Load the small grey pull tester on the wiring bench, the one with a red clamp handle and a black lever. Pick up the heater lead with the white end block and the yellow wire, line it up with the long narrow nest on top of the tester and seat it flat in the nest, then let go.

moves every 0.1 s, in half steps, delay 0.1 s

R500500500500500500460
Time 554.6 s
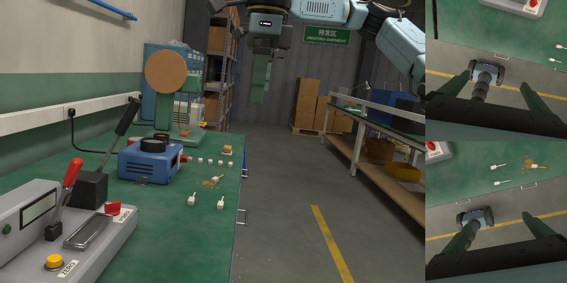C512 R536511487500600500511500599110e610457497 L520512398501600500511500599110e536469327

R500510508501502504460
R498524520503506511460
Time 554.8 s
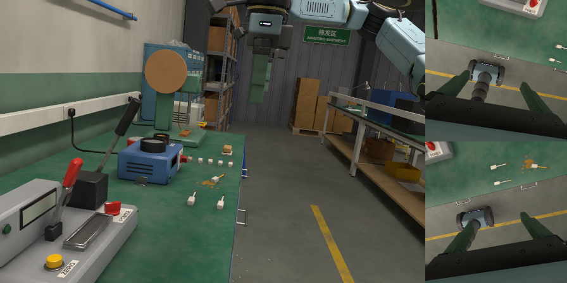C512 R536511488499600501511499599088e610457498 L520512398501600500511500599110e536469327

R496544536505510520467
R494558550508512529500
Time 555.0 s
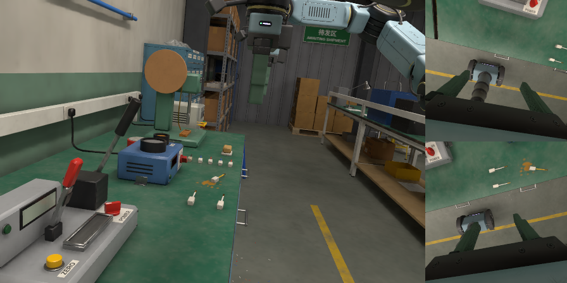C512 R536514490494600502514499599066e612459499 L520512398501600500511500599110e536469327

R492568558509514534500
R490572559509516534500
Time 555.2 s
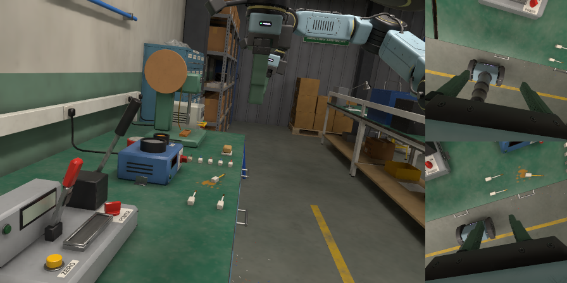C512 R535521496482598506519497598055e617465503 L520512398501600500511500599110e536469327

R489566553506514529500
R491550541506510522500
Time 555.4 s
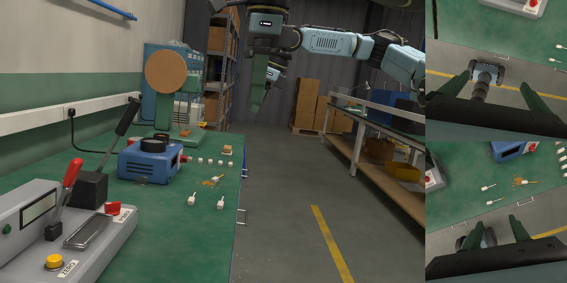C512 R534529502471595510525497597055e622476507 L520512398501600500511500599110e536469327

R493540533506508516500e522562510
R494536529504506514500e516512500
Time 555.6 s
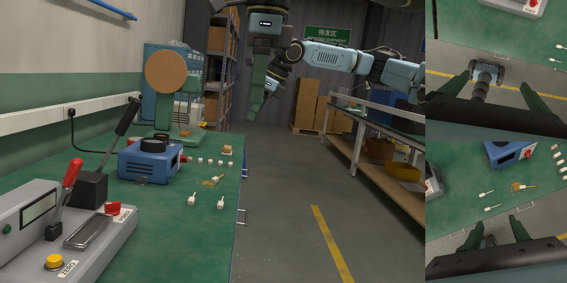C512 R533534506464592513528498596055e626487510 L520512398501600500511500599110e536469327

R492542535506508516500e518472495
R490560551507510521500
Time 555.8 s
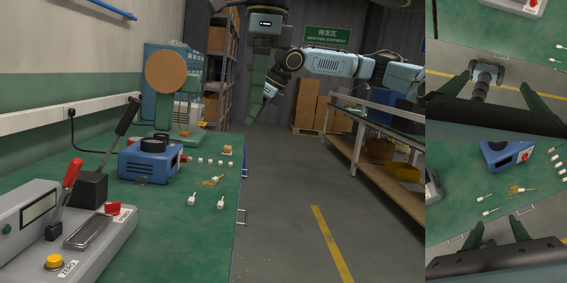C512 R532538509460590515531498595055e628489510 L520512398501600500511500599110e536469327

R488576565506512524500
R482582572506512524500
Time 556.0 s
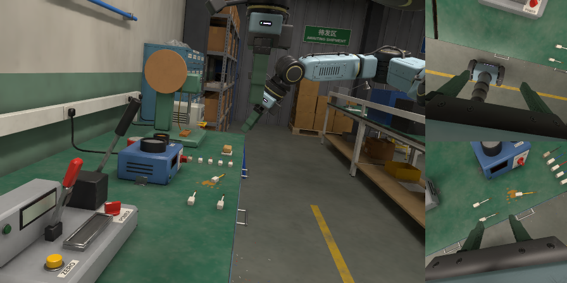C512 R530547517451585520536498593055e630485509 L520512398501600500511500599110e536469327

R480584573505510520500
R476584570504508516500
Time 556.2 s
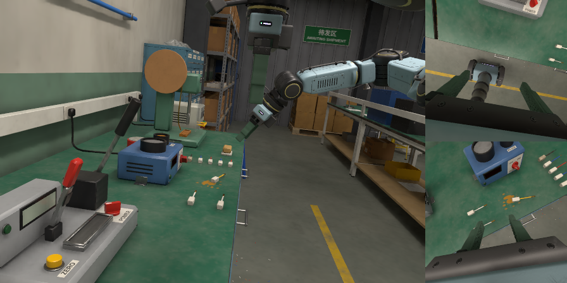C512 R528554523447581523538499592055e630487509 L520512398501600500511500599110e536469327

R476582570505506512500
R476584572504504507500
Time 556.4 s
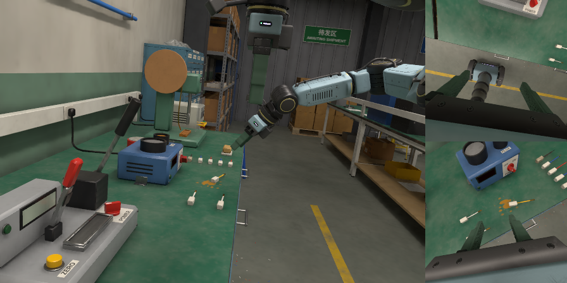C512 R525563530443578525541500591055e628493510 L520512398501600500511500599110e536469327

R473582574
R471580573
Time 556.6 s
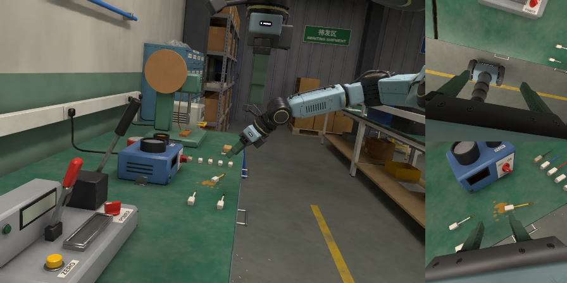C512 R523572538442577527542500591055e625502511 L520512398501600500511500599110e536469327

R473574567
R479562554
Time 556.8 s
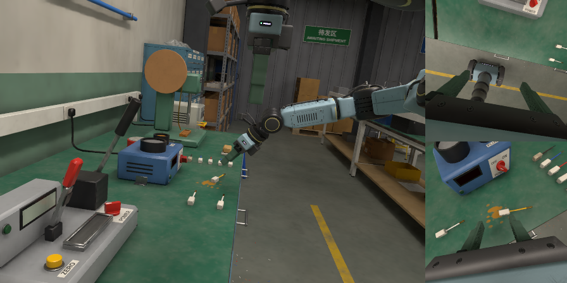C512 R520580545442577526542500591055e621513509 L520512398501600500511500599110e536469327

R483544539502502501500
R492522521
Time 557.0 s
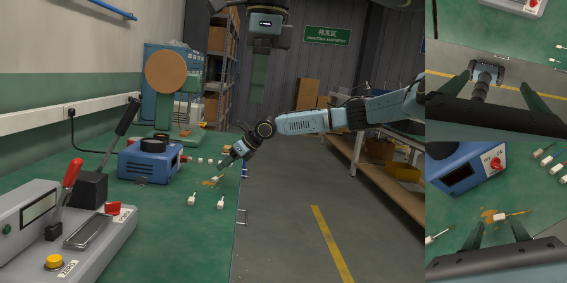C512 R517587551442577526542500591055e616522507 L520512398501600500511500599110e536469327

R498508508
hold
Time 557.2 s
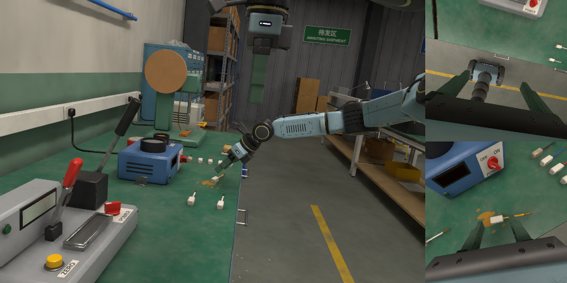C512 R517588552442577527542500591055e614525506 L520512398501600500511500599110e536469327

hold
R496514501
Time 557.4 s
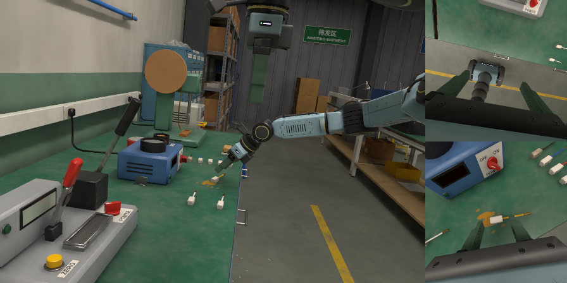C512 R517588552442577527542500591055e614525506 L520512398501600500511500599110e536469327

R491528504
R488534505
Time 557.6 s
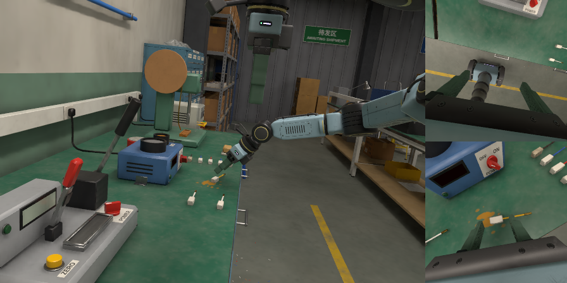C512 R516591552442577527542500591055e613526505 L520512398501600500511500599110e536469327

R490532506
R493528502
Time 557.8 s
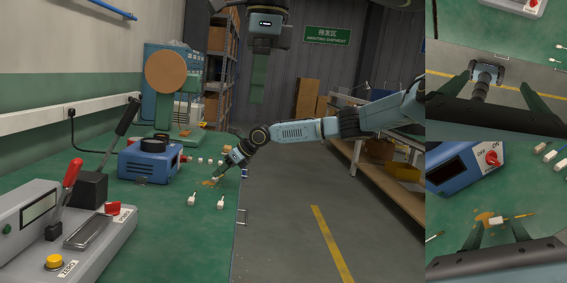C512 R515594553442577527542500591055e610529504 L520512398501600500511500599110e536469327

R493520502
R496512501
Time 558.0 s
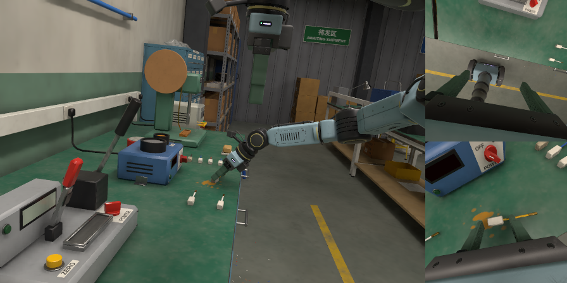C512 R514597553442577527542500591055e607532502 L520512398501600500511500599110e536469327

R498506501
hold
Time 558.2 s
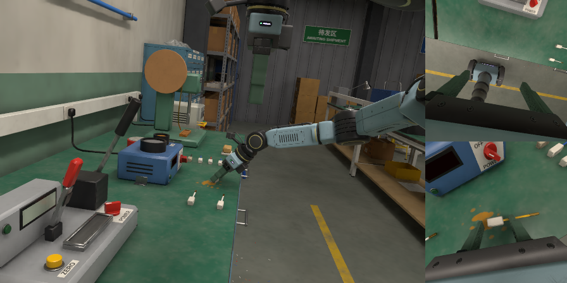C512 R514598553442577527542500591055e607532502 L520512398501600500511500599110e536469327

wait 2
R500502500500500500488
R498504499
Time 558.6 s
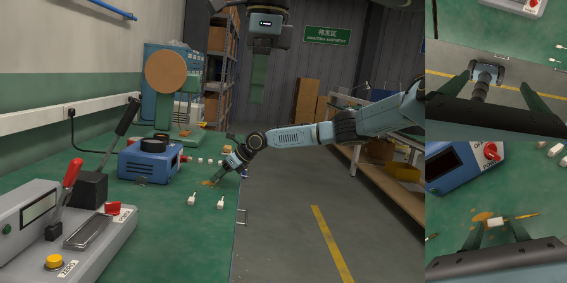C512 R514598553442577527542500591055e607533502 L520512398501600500511500599110e536469327

hold
hold
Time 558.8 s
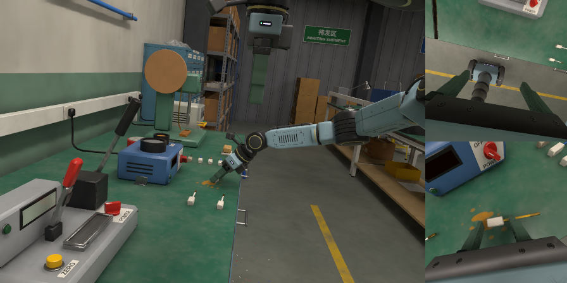C512 R513599553442577527542500591055e606533501 L520512398501600500511500599110e536469327

hold
hold
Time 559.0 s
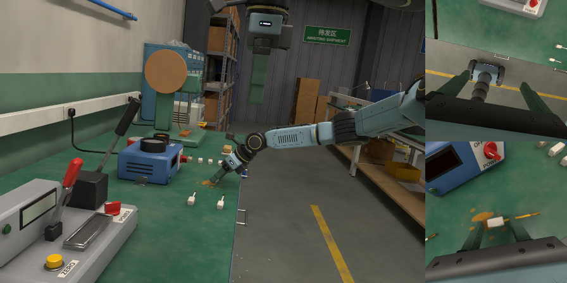C512 R513599553442577527542500591055e606533501 L520512398501600500511500599110e536469327

hold
hold
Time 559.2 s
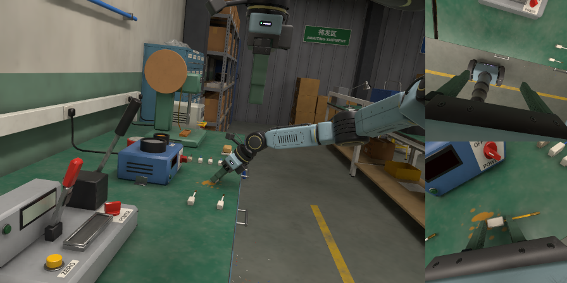C512 R513599553442577527542500591043e606533501 L520512398501600500511500599110e536469327

R500500500500500500460
R500500500500500500460
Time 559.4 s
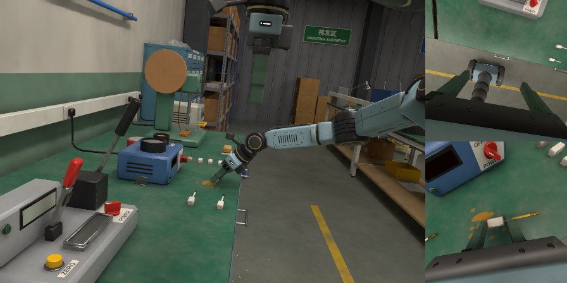C512 R513599553442577527542500591036e606533501 L520512398501600500511500599110e536469327

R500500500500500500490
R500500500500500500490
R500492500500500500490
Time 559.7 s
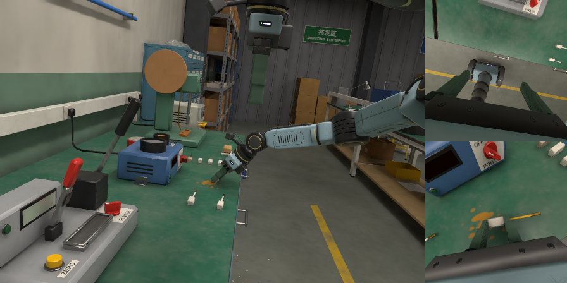C512 R513599553442577527542500591034e606533501 L520512398501600500511500599110e536469327

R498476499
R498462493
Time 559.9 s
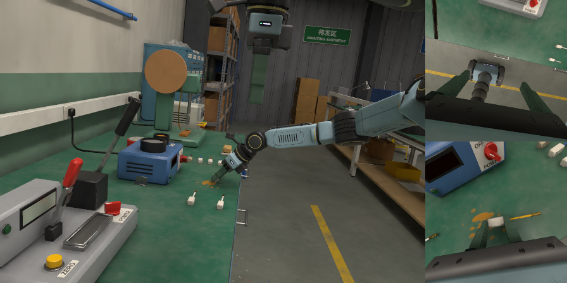C512 R513597553442577527542500591034e606533501 L520512398501600500511500599110e536469327

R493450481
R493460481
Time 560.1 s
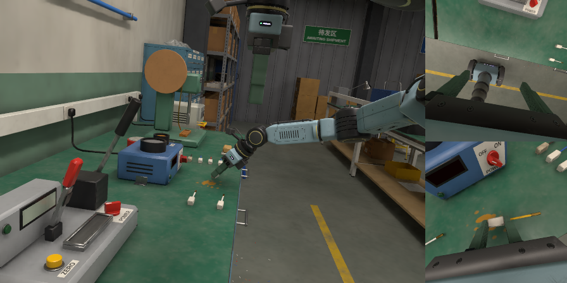C512 R513593552442577527542500591034e608531503 L520512398501600500511500599110e536469327

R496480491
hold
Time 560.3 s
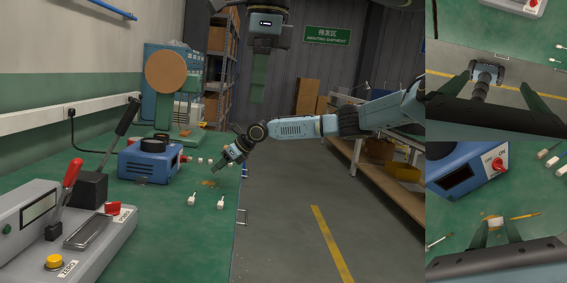C512 R512589550442577527542500591035e610528504 L520512398501600500511500599110e536469327

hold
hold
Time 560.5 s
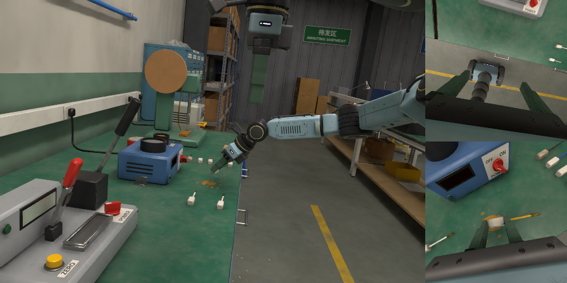C512 R512588550442577527542500591035e610528504 L520512398501600500511500599110e536469327

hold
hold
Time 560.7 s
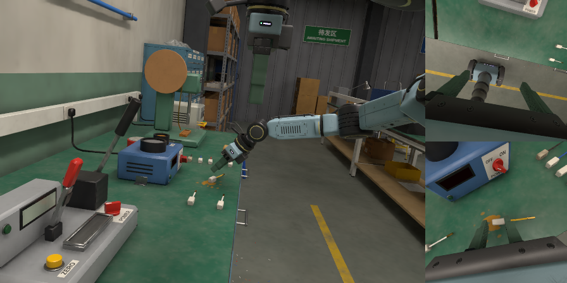C512 R512588550442577527542500591035e610528504 L520512398501600500511500599110e536469327

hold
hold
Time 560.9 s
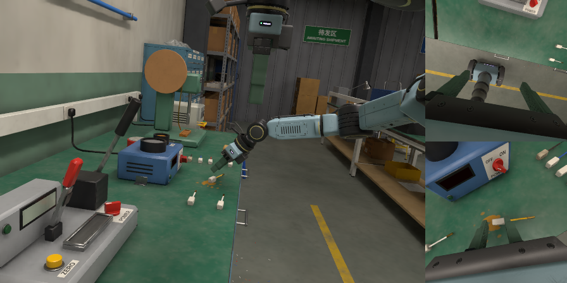C512 R512589550442577527542500591035e610528504 L520512398501600500511500599110e536469327

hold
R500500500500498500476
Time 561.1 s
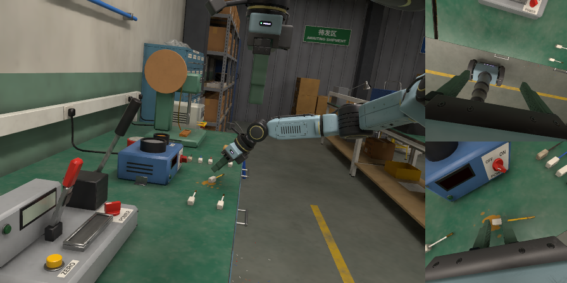C512 R512589550442577527542500591024e610528504 L520512398501600500511500599110e536469327

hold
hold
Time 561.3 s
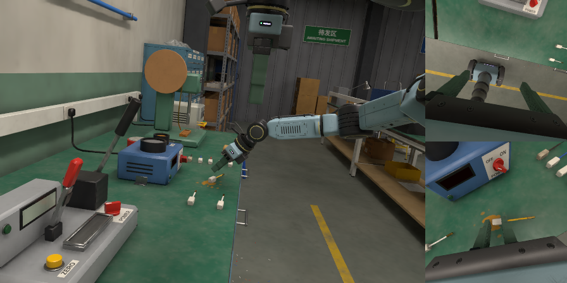C512 R512589550442577527542500591016e610528504 L520512398501600500511500599110e536469327

hold
R499508502497502495540
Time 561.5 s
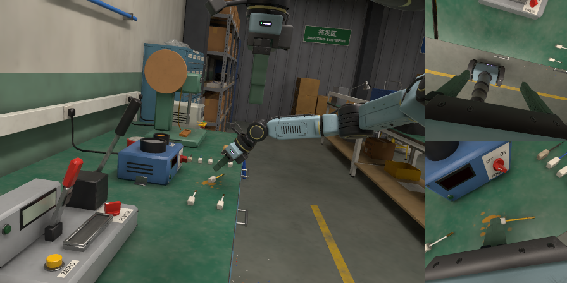C512 R512589550442577527541500591000e610528504 L520512398501600500511500599110e536469327

R497516503494504490540
R495522505492506483540
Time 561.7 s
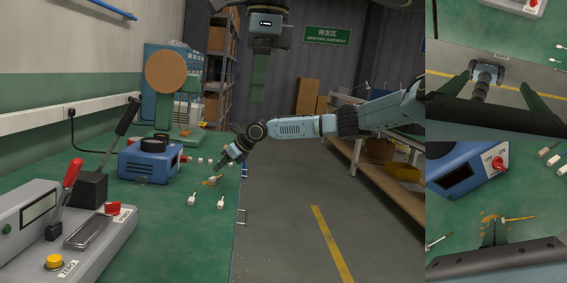C512 R512590551444579526542500591009e609528504 L520512398501600500511500599110e536469327

R496526505491508481536
R496524505491508481500
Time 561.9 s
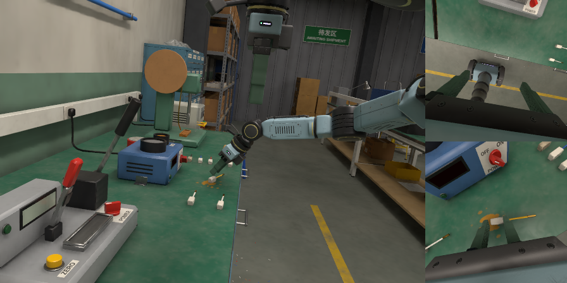C512 R512592551450583525544500590037e605530502 L520512398501600500511500599110e536469327

R497520503494506486500
R497516503496502491500
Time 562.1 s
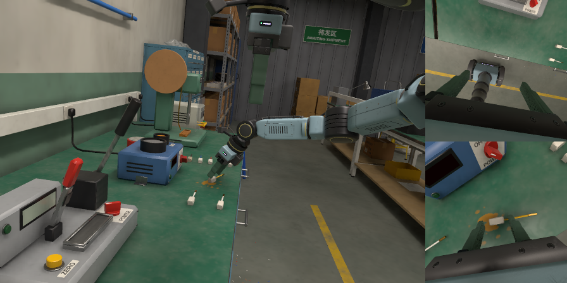C512 R511595551456587523547501588052e599531500 L520512398501600500511500599110e536469327

R499516502
R499510502
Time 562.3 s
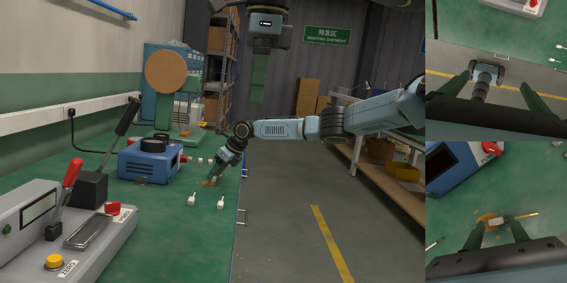C512 R511597552458588522547500588052e595531498 L520512398501600500511500599110e536469327

R499506502
hold
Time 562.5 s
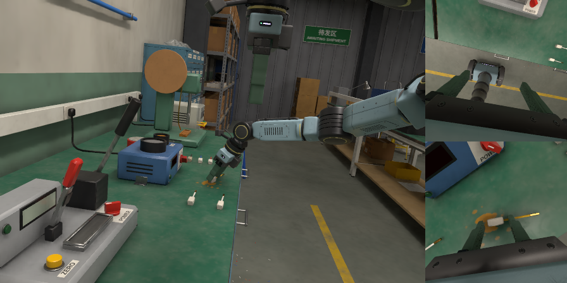C512 R511598552459588522547500588052e594531498 L520512398501600500511500599110e536469327

hold
hold
R500500500500502500460
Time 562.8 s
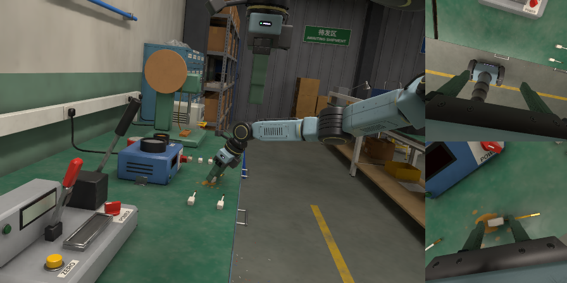C512 R511598552458588522547500588052e593532498 L520512398501600500511500599110e536469327

R500500500500502500460
R500500500500500500460
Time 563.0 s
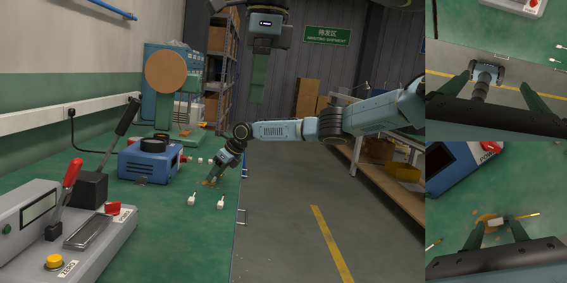C512 R511598552459588522548500588052e593532498 L520512398501600500511500599110e536469327

hold
hold
hold
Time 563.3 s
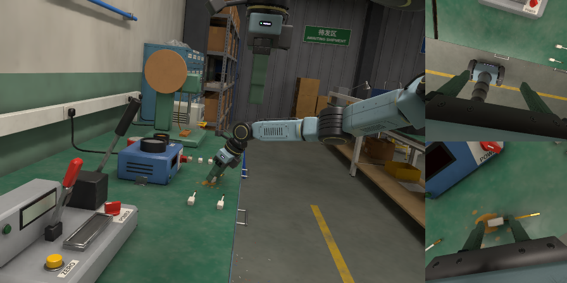C512 R511598552459588522548500588052e593532498 L520512398501600500511500599110e536469327

R500500500500500500460
hold
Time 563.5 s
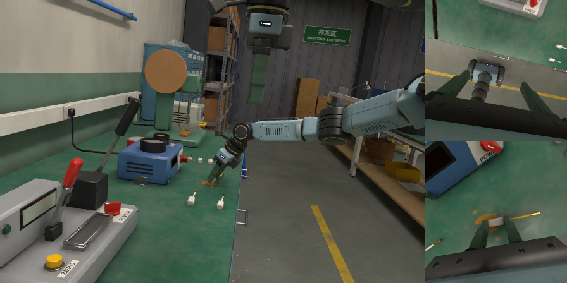C512 R511598552458588522548500588034e593532498 L520512398501600500511500599110e536469327

R501488498
R499464496500502500500
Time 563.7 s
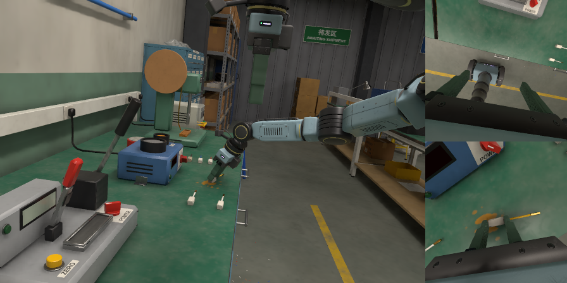C512 R511598552459588522548500588034e594531498 L520512398501600500511500599110e536469327

R499450475500508500500
R499450437498514499500
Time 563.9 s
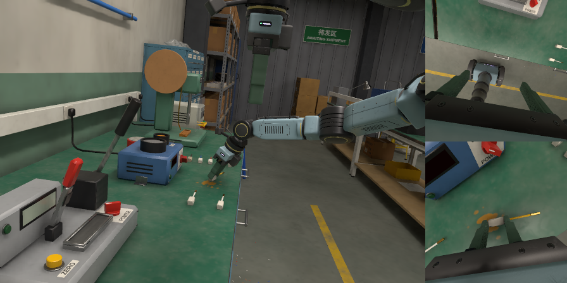C512 R511594551459588523548500588034e595530499 L520512398501600500511500599110e536469327

R497466408498516499500
R494484395498518499500
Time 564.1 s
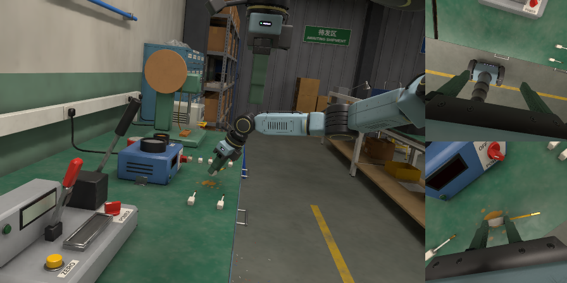C512 R510589546460588525553500585034e600528502 L520512398501600500511500599110e536469327

R494498388498518499500
R494502388499518498500
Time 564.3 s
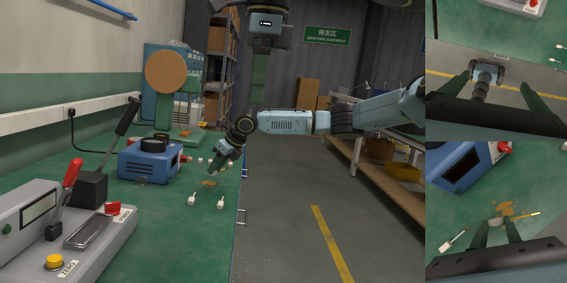C512 R510586534462588528558500581034e604528503 L520512398501600500511500599110e536469327

R494502388498520499500
R494502388498520499500
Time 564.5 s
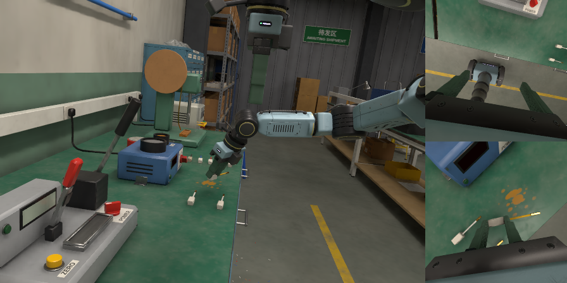C512 R509586523464588530564500577034e604530502 L520512398501600500511500599110e536469327

R494502388500520500500e472526480
R494502388500518500500
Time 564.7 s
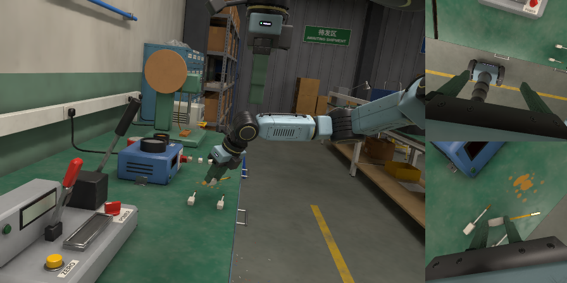C512 R509586511466588533569500572034e602533500 L520512398501600500511500599110e536469327

R493502392498518499500
R493502390498520499500
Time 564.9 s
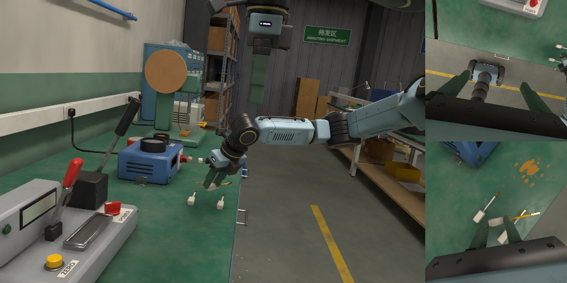C512 R508586496469588536575500566034e596538496 L520512398501600500511500599110e536469327

R493502390501520498500
R493502390501518498500
